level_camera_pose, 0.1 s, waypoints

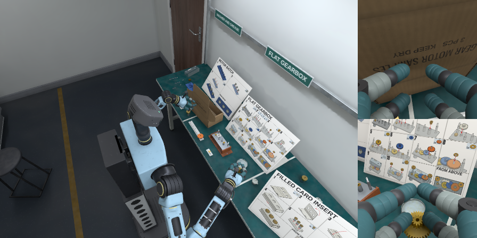R 287 1073 546, 55 32 77, 81 0 -58, 0, tips 19 -8 130, 19 7 131, -19 13 131, -19 -14 131. L 51 1103 1060, 78 59 20, 25 0 -97, 16, tips 19 16 131, 19 -16 131, -19 -16 131, -19 16 131. Base. Camera 1259, -3 76 64, 100 4 0
R572768387555532577581500442000t500500500i500500500m500500500r500500500 L513776515578559520525500403016t500500500i500500500m500500500r500500500 B500500500

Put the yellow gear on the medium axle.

R569771409502531595600500498000i500499501m500497499r500502499 L513776515578560520525500403016i500501500
